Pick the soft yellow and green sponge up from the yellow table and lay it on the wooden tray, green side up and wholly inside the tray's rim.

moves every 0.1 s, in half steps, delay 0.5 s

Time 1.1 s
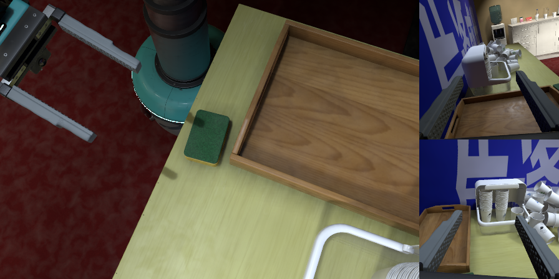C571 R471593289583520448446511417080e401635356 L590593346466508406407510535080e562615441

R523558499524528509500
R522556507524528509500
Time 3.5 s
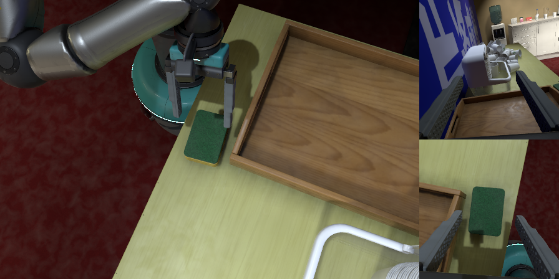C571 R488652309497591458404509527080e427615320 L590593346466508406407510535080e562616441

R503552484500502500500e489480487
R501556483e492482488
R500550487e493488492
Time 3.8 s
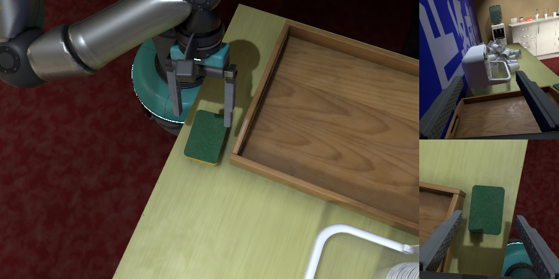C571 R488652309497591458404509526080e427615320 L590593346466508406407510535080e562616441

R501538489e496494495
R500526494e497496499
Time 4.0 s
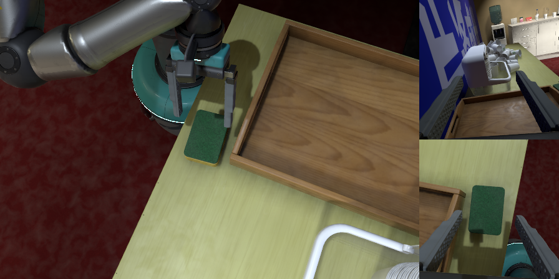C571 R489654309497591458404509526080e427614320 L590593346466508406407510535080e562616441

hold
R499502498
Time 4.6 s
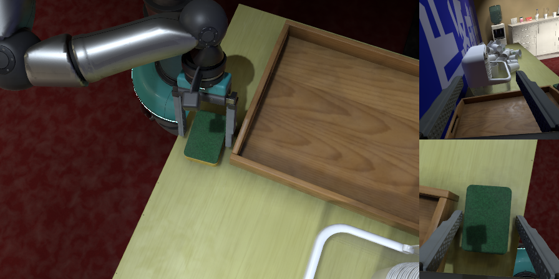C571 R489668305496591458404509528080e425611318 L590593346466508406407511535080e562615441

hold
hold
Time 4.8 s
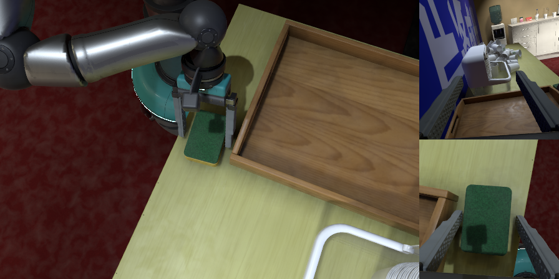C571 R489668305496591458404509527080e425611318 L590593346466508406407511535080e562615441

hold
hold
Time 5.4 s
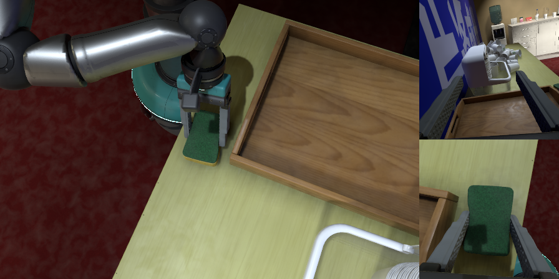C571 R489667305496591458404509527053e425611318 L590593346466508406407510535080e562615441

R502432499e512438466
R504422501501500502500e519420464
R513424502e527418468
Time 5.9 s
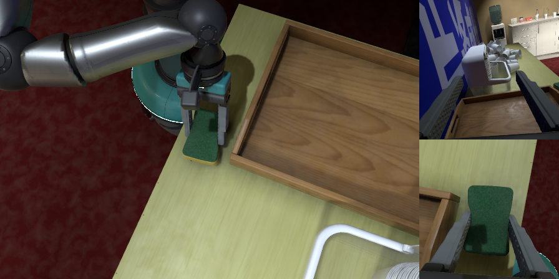C571 R489662305497591458404509527053e426607315 L590593346466508406407510535080e562616441

hold
hold
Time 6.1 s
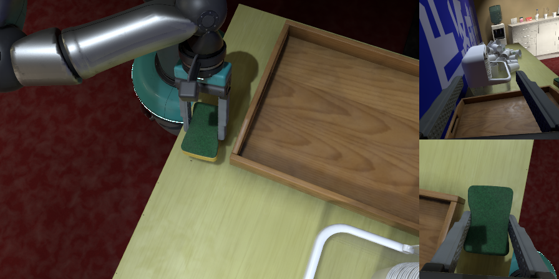C571 R489654305497591458404509528053e428598311 L590593346466508406407510535080e562615441

hold
R522498501500488500500
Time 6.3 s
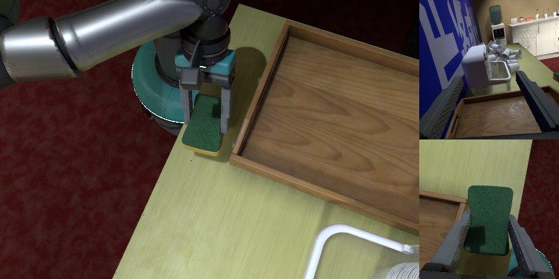C571 R492646305496591458404509528053e431590308 L590593346466508406407510535080e562616441

R544494504500476500500
R557492506498468501500
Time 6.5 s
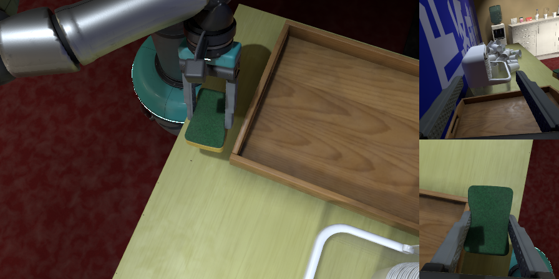C571 R492644305496591458404509528053e432588308 L590593346466508406407511535080e562615441

R561494506497464499500
R563496506497462499500
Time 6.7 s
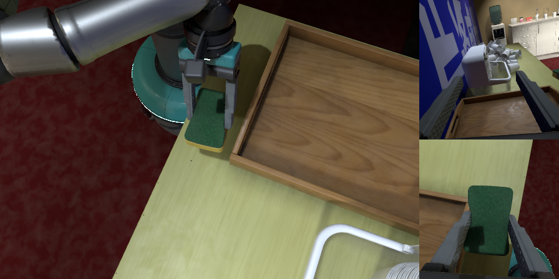C571 R492645305496591459404509528053e432588308 L590593346466508406407510535080e562615441

R564496508497462499500
R565498510499464498500
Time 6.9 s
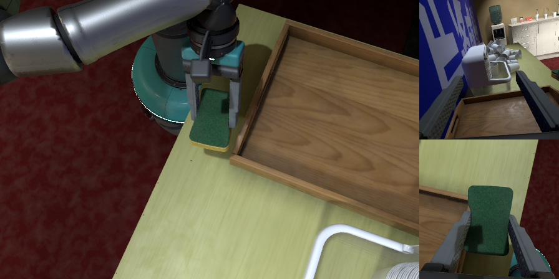C571 R497644306500591458402509519053e434588308 L590593346466508406407510535080e562615441

R564502508499464498500
R564504508499462498500
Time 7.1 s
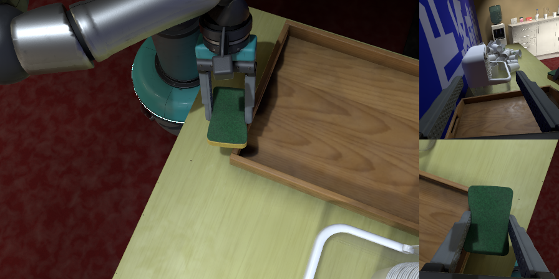C571 R504643306505591458401509506053e438587308 L590593346466508406407510535080e562615441

R562508508497462499500
R562514508497462499500
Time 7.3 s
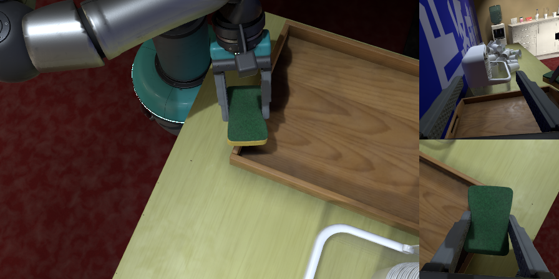C571 R511643307512590458401509491053e441586309 L590593346466508406407510535080e562615441

R560520509499464498500
R552528510499464498500
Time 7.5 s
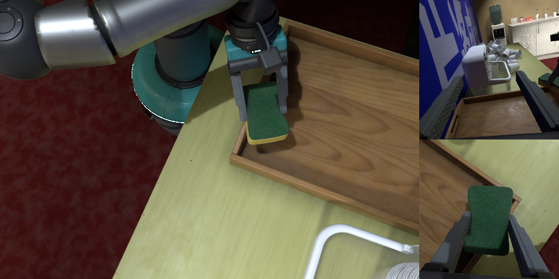C571 R518643308517590460403509478053e445586309 L590593346466508406407510535080e562615441

R541538509499466498500
R530550507499470498500
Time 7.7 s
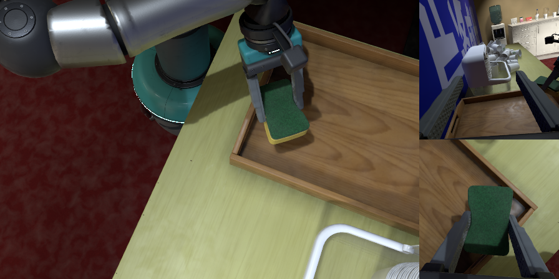C571 R525644309523590462407509464053e448586310 L590593346466508406407510535080e562615441

R522554503499476498500e507522508
R511554502500486500500e507520508
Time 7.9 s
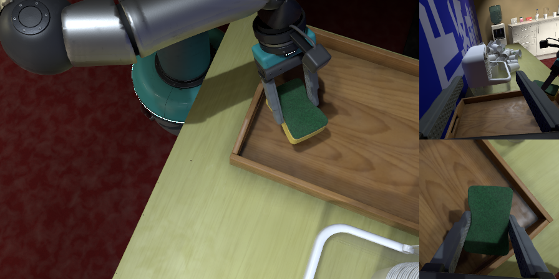C571 R530646309527590465412509454053e449586311 L590593346466508406407510535080e562615441

R505548502
R503538501
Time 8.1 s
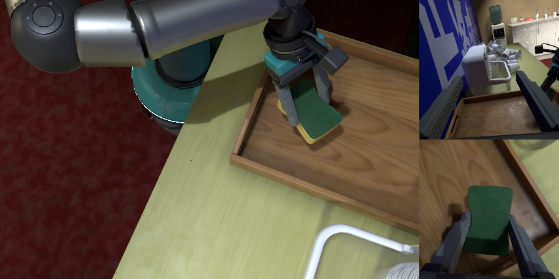C571 R536650310533589470420509440053e452589312 L590593346466508406407510535080e562615441

R500526500
R500514500
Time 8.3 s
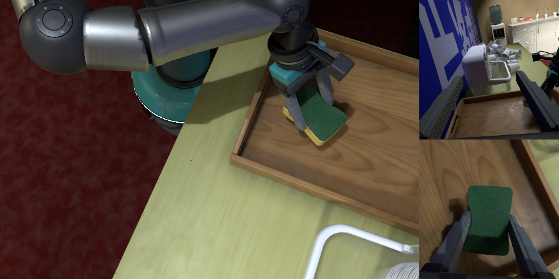C571 R539657311536589473427509433053e453591313 L590593346466508406407510535080e562615441

hold
hold
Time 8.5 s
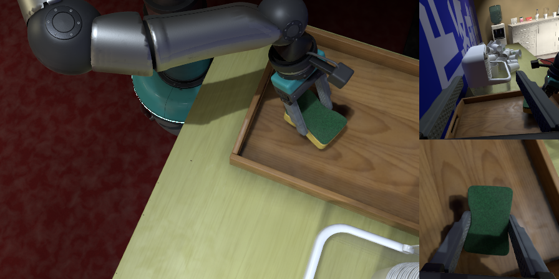C571 R539661311536589473428508431053e454592314 L590593346466508406407510535080e562615441

R498502501500500500500
hold
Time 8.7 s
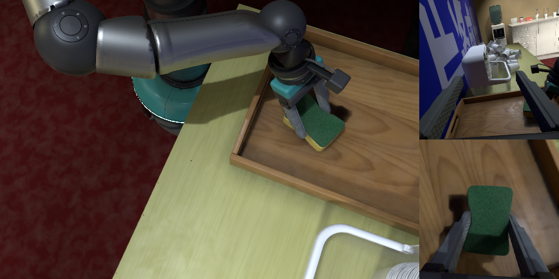C571 R539665311536589473428508431053e454595315 L590593346466508406407510535080e562615441

R498502501500500500527
hold
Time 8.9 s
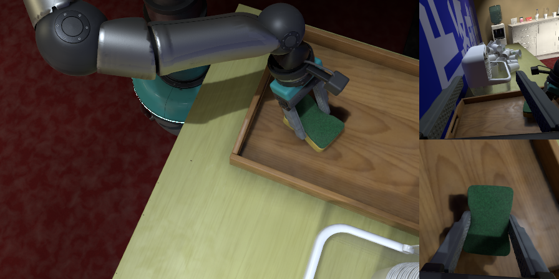C571 R540665311536589473428509431053e454595315 L590593346466508406407510535080e562615441

hold
hold
hold
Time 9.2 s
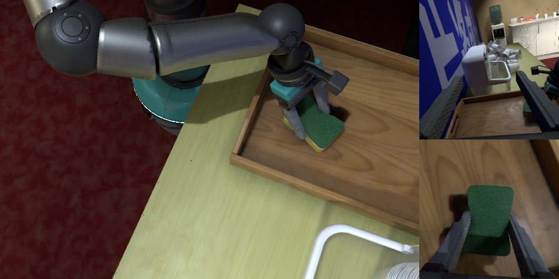C571 R539665311537589473428509431053e454596315 L590593346466508406407510535080e562615441

hold
R500496500
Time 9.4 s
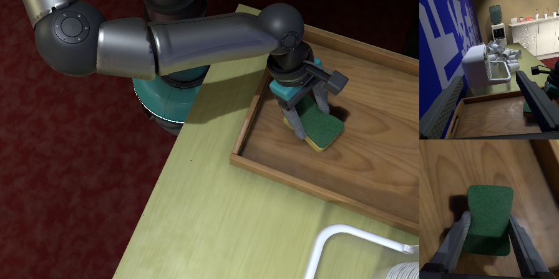C571 R539665311537589473428509431057e454596315 L590593346466508406407510535080e562615441

R495482504
R488464508
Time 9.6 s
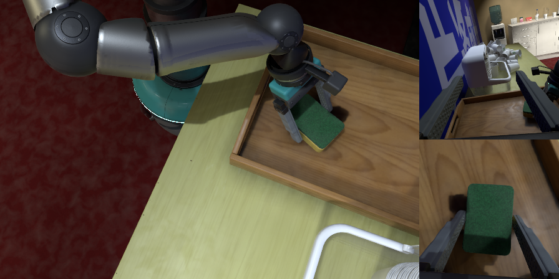C571 R539666311536589473428509431079e454596315 L590593346466508406407510535080e562615441

R481442513
R477428514
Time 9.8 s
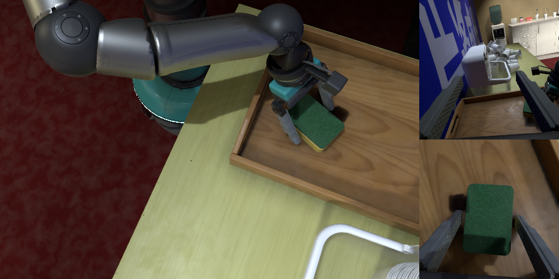C571 R539666311536589473428509431080e454596315 L590593346466508406407510535080e562615441

R479420513
R481420513e488450485
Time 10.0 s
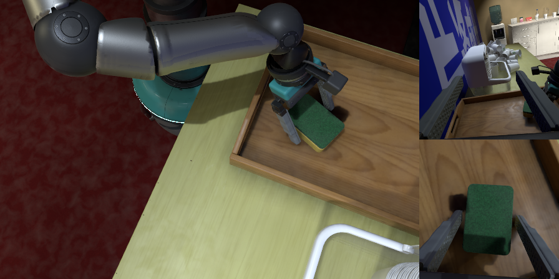C571 R539664311536589473428509431080e453595315 L590593346466508406407510535080e562615441

R486428509
R491442505
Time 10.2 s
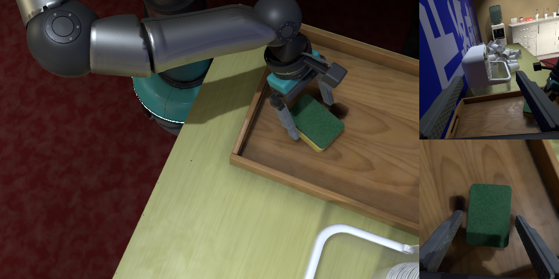C571 R537658313537589473428509431080e451592313 L590593346466508406407510535080e562615441

R494466502
hold
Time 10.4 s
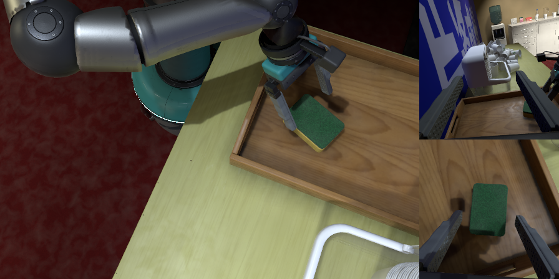C571 R535649314537589473428509431080e449588311 L590593346466508406407510535080e562615441

hold
hold
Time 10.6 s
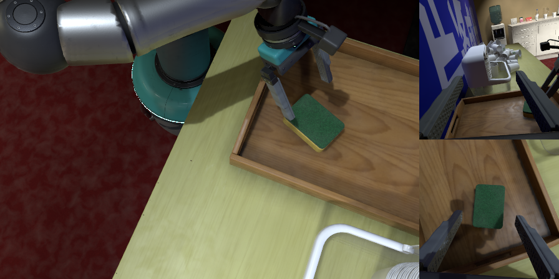C571 R533641315537589473428509431080e448582310 L590593346466508406407510535080e562616441

hold
hold
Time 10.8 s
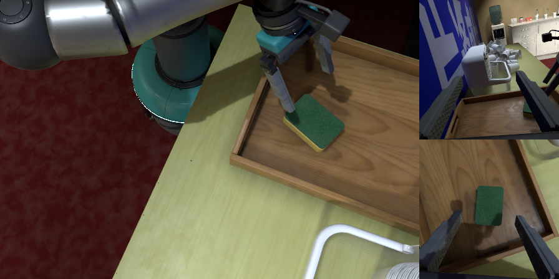C571 R533637316537589473428509431080e448581309 L590593346466508406407510535080e562616441

hold
hold
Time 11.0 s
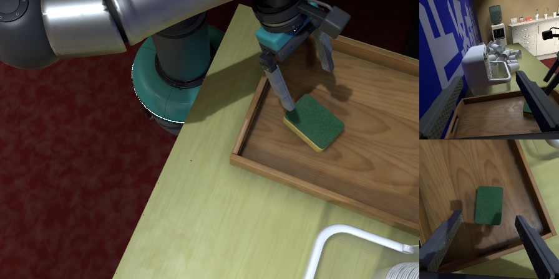C571 R532636316537589473428509431080e448580309 L590593346466508406407510535080e562616441

hold
hold
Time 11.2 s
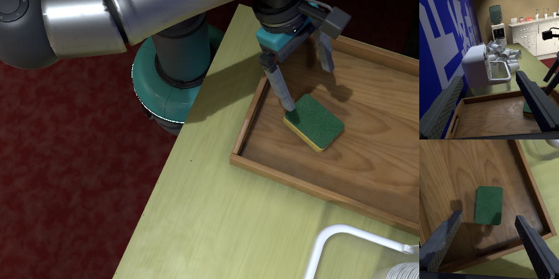C571 R532636316537589473428509431080e448580309 L590593346466508406407510535080e562616441

hold
hold
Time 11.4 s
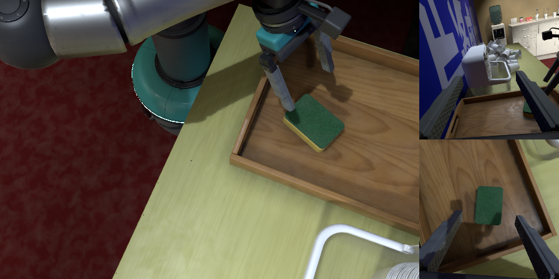C571 R532636316537589473428509431080e448580309 L590593346466508406407510535080e562616441

hold
hold
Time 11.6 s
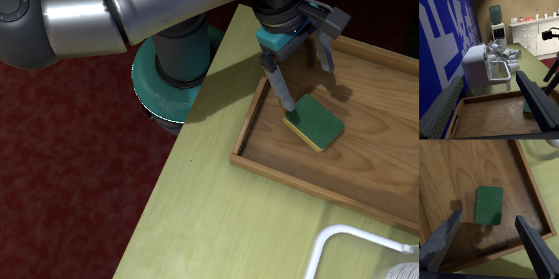C571 R532636316537589473428509431080e448580309 L590593346466508406407510535080e562616441

done
